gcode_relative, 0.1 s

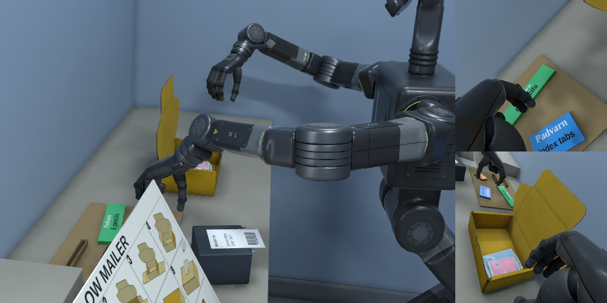R 491 -317 1023, -1 24 -97, 66 73 17, 39, tips 15 20 125, 21 74 125, 4 74 125, -12 75 121, -28 77 109. L 592 193 903, 1 0 -100, -98 21 -1, 72, tips 15 -3 125, 24 -90 126, 6 -90 125, -10 -40 66, -22 -39 60. Base. Camera 404 1346 1502, 4 -93 -37, -99 -7 8

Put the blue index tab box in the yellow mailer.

T1 G91 G1 X0.3 Y0.0 Z-0.2 A0.0 B0.0 C0.0 S39.6
T2 G91 G1 X-0.2 Y-0.5 Z-13.1 A0.0 B0.0 C0.0 S72.2
